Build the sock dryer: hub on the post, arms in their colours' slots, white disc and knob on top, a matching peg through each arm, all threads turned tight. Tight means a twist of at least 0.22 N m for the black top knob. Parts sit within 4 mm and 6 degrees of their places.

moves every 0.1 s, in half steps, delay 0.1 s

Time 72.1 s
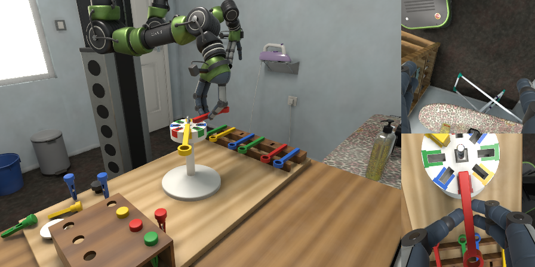C524 R503555420481598492431493572006t500488645i512511646m488511646e423506474 L541543590500600500551500586126t500575645i512426647m488426647e447504574

hold
R496498501t500514494i500487494m500487494
Rt500505498i500495498m500495498
R498496500t500499500i500501500m500501500
Rt500498500i500502500m500502500
R498496500t500497500i500503500m500503500
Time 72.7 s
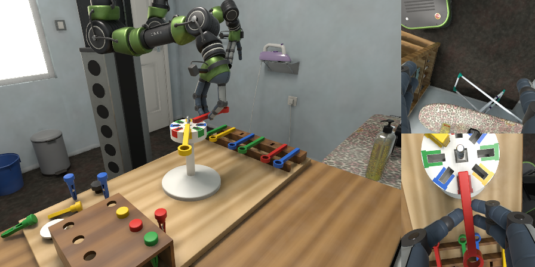C524 R502555420482598492431493572008t500487645i512512647m488512647e423506474 L541543590500600500551500586126t500575645i512426647m488426647e447504574

R498490500t500497500i500503500m500503500
R503460505501500498500
R519434516503500495500i500503500m500503500
R555440544505500488500t500499500
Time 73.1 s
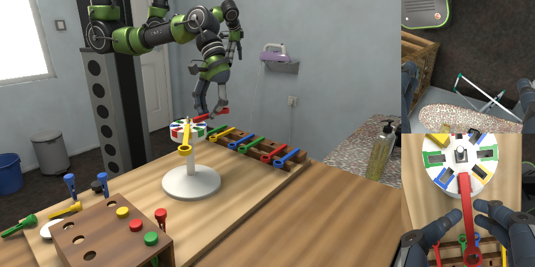C524 R503554420482598492431493572015t500483645i512515647m488515647e423506474 L541543590500600500551500586126t500575645i512426647m488426647e447504574

R591468574510500483500t500499500
R618508598513500478500
R628538605515500478500
R625562602515500478500
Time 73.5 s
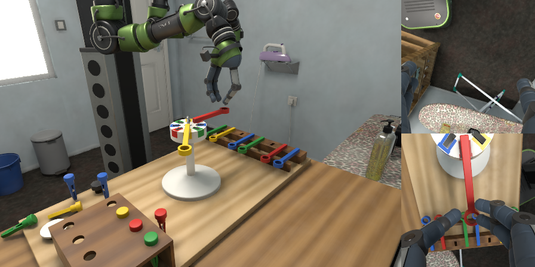C524 R515547429489599496430496572018t500482645i512517647m488517647e428506472 L541543590500600500551500586126t500575645i512426647m488426647e447504574

R615580594515500478500
R597598580513500478500
R577612567510500483500t500499501
R554624548507500486500
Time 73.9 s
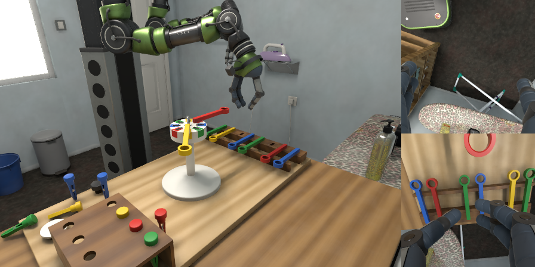C524 R535559445501600503430498571018t500482645i512517647m488518647e436506470 L541543590500600500551500586126t500575645i512426647m488426647e447504574

R538626534506500490500
R519622518
R509606510
R501574504
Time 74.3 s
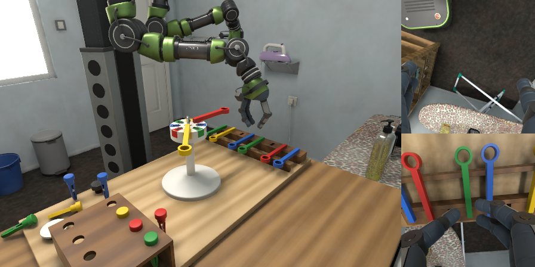C524 R543578452506600507430500571019t500481646i512517647m488518647e442505470 L541543590500600500551500586126t500575645i512426647m488426647e447504574

hold
hold
hold
hold
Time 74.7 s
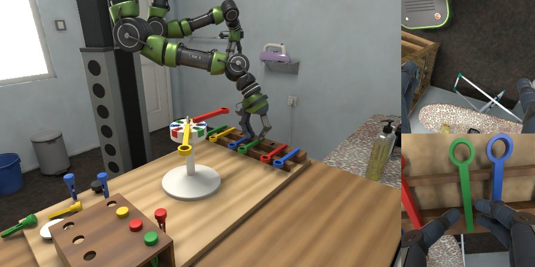C524 R543588452507600507430500571019t500481646i512517647m488518647e445505470 L541543590500600500551500586126t500575645i512426647m488426647e447504574

R498520500
R498538500
R498538500
hold
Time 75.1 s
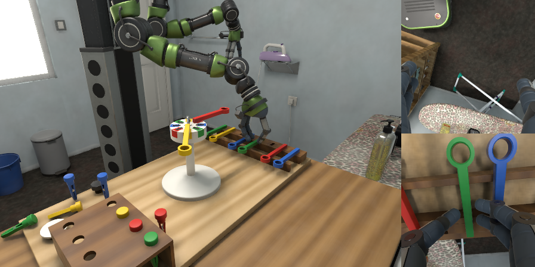C524 R543591452507600507430500571019t500481646i512517647m488518647e446505470 L541543590500600500551500586126t500575645i512426647m488426647e447504574

R498508500
hold
hold
hold
Rt500506500i500495500m500495500
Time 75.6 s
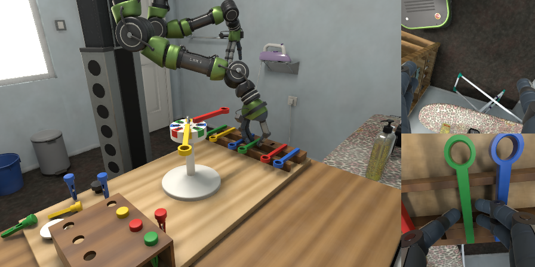C524 R543593452507599507430500571019t500481646i512517647m488518647e447505469 L541543590500600500551500586126t500575645i512426647m488426647e447504574

hold
Rt500506500i500495500m500495500
Rt500506500i500495500m500495500
Rt500501499i500499500m500497500
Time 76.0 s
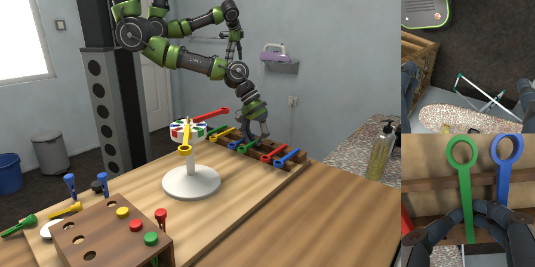C524 R543593452507599507430500571010t500486646i512513647m488513647e447505469 L541543590500600500551500586126t500575645i512426647m488426647e447504574

Rt500509496i500494497m500494497
Rt500516491i500488494m500488494
Rt500522488i500483492m500484492
R500480500t500521489
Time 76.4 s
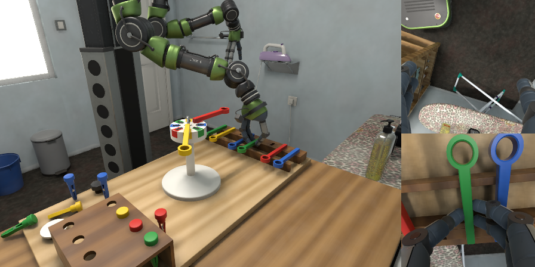C524 R543593452507599507430500571007t500489645i512512646m488512646e447505469 L541543590500600500551500586126t500575645i512426647m488426647e447504574

R498448500t500519490m500484493
R494406500500502498500
R484372500500508500500t500519491
R461354500500520500500
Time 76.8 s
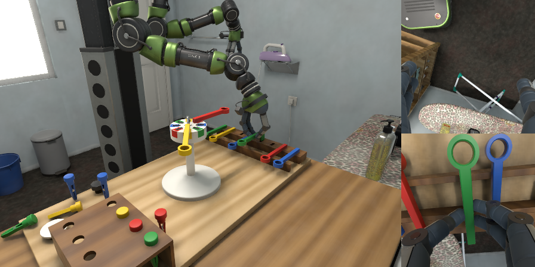C524 R543585452508599507430500572006t500489644i512512646m488512646e444505470 L541543590500600500551500586126t500575645i512426647m488426647e447504574

R430356501500536502500
R397376502502554501500
R370404500503570503500
R352428493503582503500
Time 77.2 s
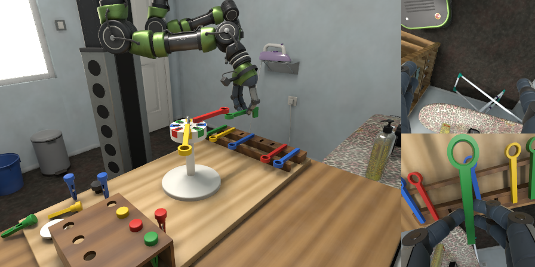C524 R532563452509599506447500584006t500489645i512512646m488512646e433506471 L541543590500600500551500586126t500575645i512426647m488426647e447504574

R342444481503590503500
R342452462502596501500
R347458442504598501500
R356460421504598501500
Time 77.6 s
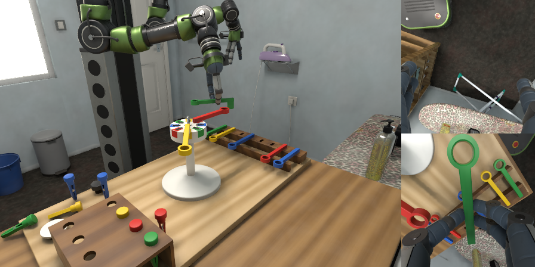C524 R507553449510599503493497600006t500489645i512512646m488512646e417506472 L541543590500600500551500586126t500575645i512426647m488426647e447504574

R369460401504596501500
R383464392504592499500
R395470391504586499500
R413484403502574500500
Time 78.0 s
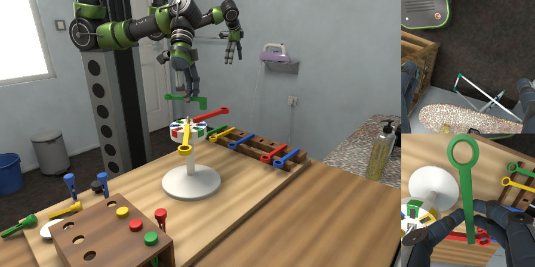C524 R487547433513599501543494590006t500489645i512512646m488512646e408504478 L541543590500600500551500586126t500575645i512426647m488426647e447504574

R430504421502558500500
R453514444500540502500
hold
R488506486
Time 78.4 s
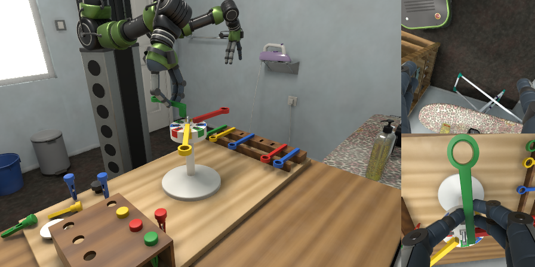C524 R477547421513599499569492572006t500489645i512512646m488512646e411504484 L541543590500600500551500586126t500575645i512426647m488426647e447504574

hold
hold
R498500500
Rt500518491i500483492m500483492
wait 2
R500500500
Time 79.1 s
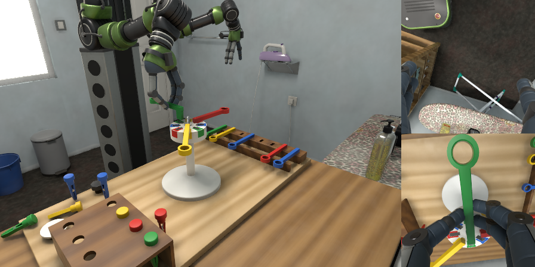C524 R476547420512599498570493571006t500489645i512512646m488512646e412504484 L541543590500600500551500586126t500575645i512426647m488426647e447504574

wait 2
R498502500
R498508499502498501500
R496512499503498503500
R498514499
R498514499502498501500
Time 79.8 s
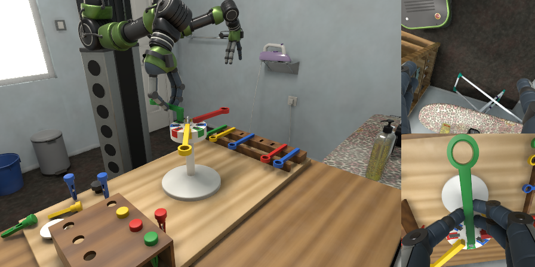C524 R476548420511599499570493571006t500489645i512512646m488512646e413504483 L541543590500600500551500586126t500575645i512426647m488426647e447504574

R498514500
R498514500
R498514500500500502500
R498514500502500501500
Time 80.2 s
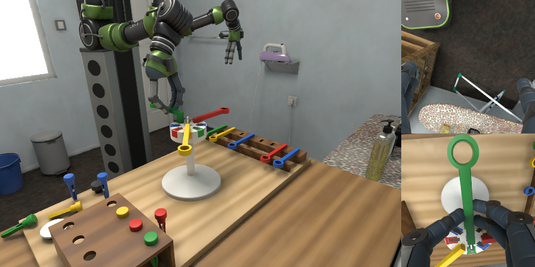C524 R476551420511599500569493572006t500489645i512512646m488512646e413504483 L541543590500600500551500586126t500575645i512426647m488426647e447504574

R500514500
R500516500502500501500
R500516500503500503500
R500514500
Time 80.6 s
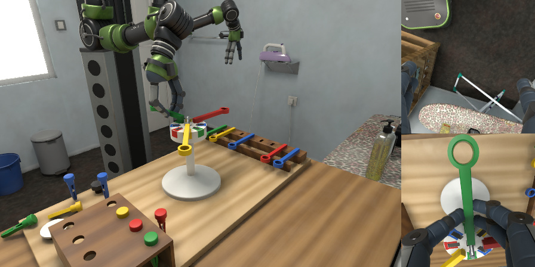C524 R476553420510600501570493572006t500489645i512512646m488512646e414504483 L541543590500600500551500586126t500575645i512426647m488426647e447504574

R498510500
R498506500
hold
hold
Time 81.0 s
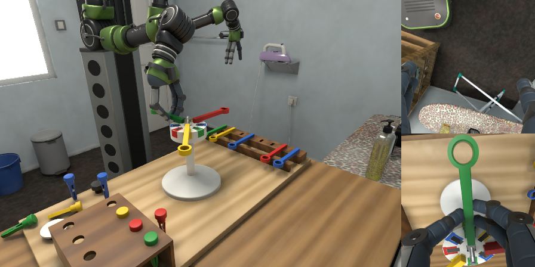C524 R476555420508600502570493571006t500489645i512512646m488512646e414505482 L541543590500600500551500586126t500575645i512426647m488426647e447504574

R498500500502500501500
R498498500506500509500t500518492
R500496498512500515500
R500498498512498515500
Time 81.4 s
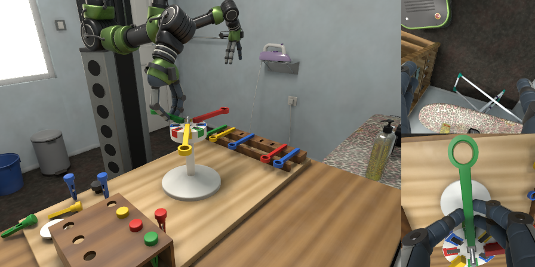C524 R476555420506600504570493571006t500489645i512512646m488512646e415505482 L541543590500600500551500586126t500575645i512426647m488426647e447504574

R500502498511498512500
R498502500
hold
hold
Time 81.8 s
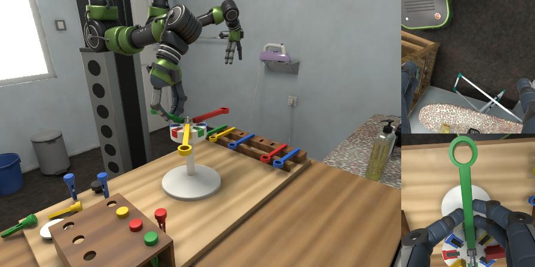C524 R476555419500600509570493572006t500489645i512512646m488511646e419506479 L541543590500600500551500586126t500575645i512426647m488426647e447504574

hold
hold
Rt500509496i500491496m500492497
Rt500499500i500499500m500499500
R498498500t500499500i500501500m500501500
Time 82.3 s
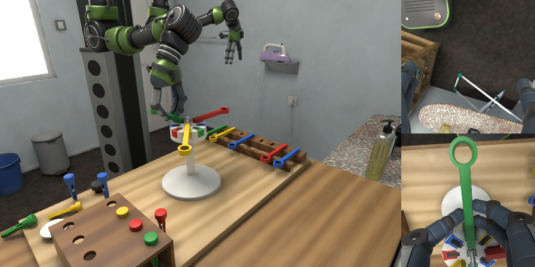C524 R476555419500600509569493572007t500488645i512512646m488512646e419506479 L541543590500600500551500586126t500575645i512426647m488426647e447504574

R498496500t500498500i500503500m500503500
Rt500497500i500504500m500504500
R499490502498502499500
R502466508492506494500t500497500
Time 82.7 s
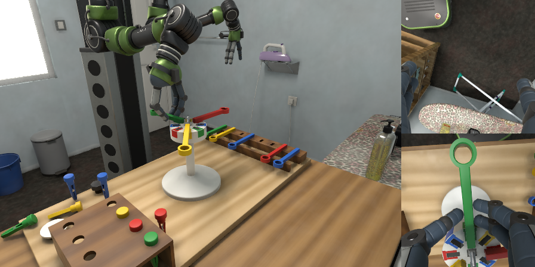C524 R476555420500600509570493572014t500485645i512516647m488515646e419506479 L541543590500600500551500586126t500575645i512426647m488426647e447504574

R504442517486512487500
R520446544477530469500t500498500
R532472574473550453500m500501501
R546508600483568442500i500501500
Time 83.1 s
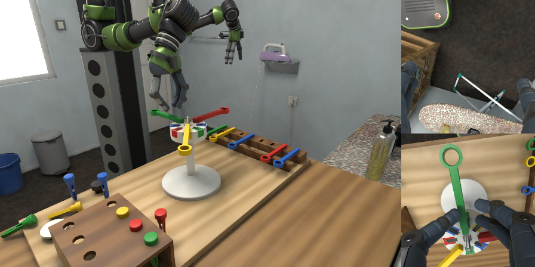C524 R478548423510599500576492565018t500482645i512517647m488516646e416505480 L541543590500600500551500586126t500575645i512426647m488426647e447504574

R554532612501576440500
R560552621524582448500
R565566624543582458500
R570574627557582473500
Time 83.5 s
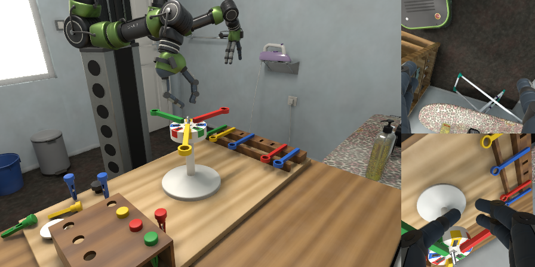C524 R488553441538592489589466530019t500481645i512518647m488517647e402502482 L541543591500600500551500586126t500575645i512426647m488426647e447504574

R572576628564582486500
R572576626565580502500
R570574620560576516500
R566574611551570530500
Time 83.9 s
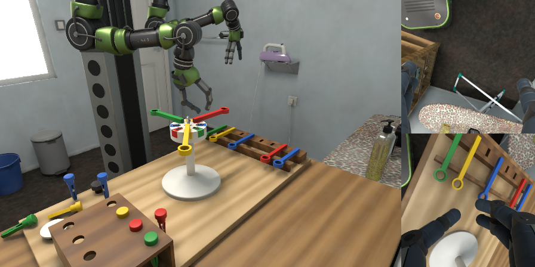C524 R500565461543590500588459476019t500481645i512518647m488517647e406503477 L541543590500600500551500586126t500575645i512426647m488426647e447504574

R561574602540566543500
R556576589528558553500
R549576576516550556500
R535572555509536543500
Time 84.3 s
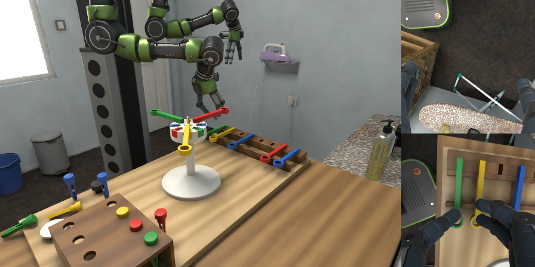C524 R509577477522597507578486439019t500481645i512518647m488517647e423506472 L541543590500600500551500586126t500575645i512426647m488426647e447504574

R522566536505524528500
R507546519
R500524508
hold
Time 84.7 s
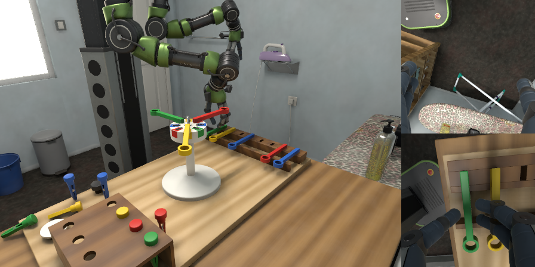C524 R512588483507599508570500429019t500481645i512518647m488517647e438506471 L541543590500600500551500586126t500575645i512426647m488426647e447504574

hold
R500500500500500500500
R500500500
R500512500
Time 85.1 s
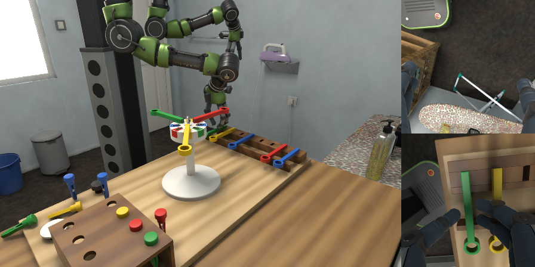C524 R512588483507599508570501429019t500481645i512518647m488517647e439506471 L541543590500600500551500586126t500575645i512426647m488426647e447504574

R498532500
R498538500
R496528501
hold
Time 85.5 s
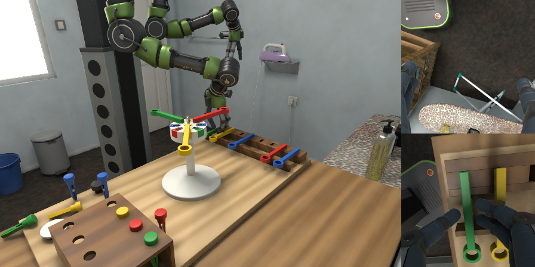C524 R512593483507599508570501429019t500481645i512518647m488517647e440506471 L541543590500600500551500586126t500575645i512426647m488426647e447504574

R498504500
hold
hold
Rt500504500i500495500m500495500
Rm500494500
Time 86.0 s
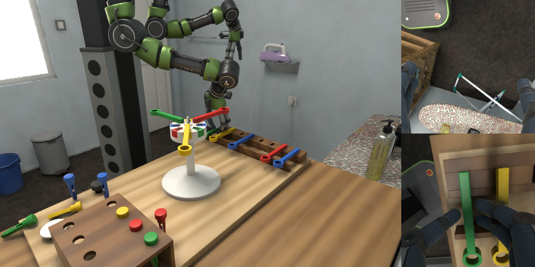C524 R512594483507599508570501429019t500481645i512518647m488517647e441506471 L541543590500600500551500586126t500575645i512426647m488426647e447504574

Rt500505500i500495500m500494500
Rt500505500i500494500m500494500
Rt500500501i500494500m500499500
Rt500503499i500497499m500496499
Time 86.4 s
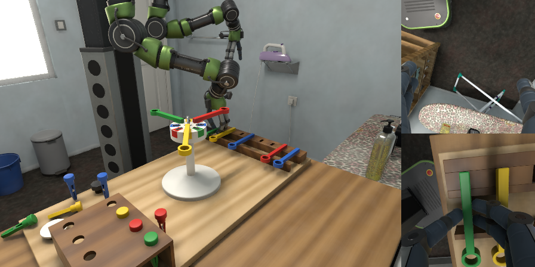C524 R512594483507599508570501429010t500486646i512513647m488512647e441506471 L541543590500600500551500586126t500575645i512426647m488426647e447504574

Rt500512495i500492496m500490496
Rt500520490i500487493m500485493
R498494500t500521489i500485493m500483492
R498464500i500484493m500482492
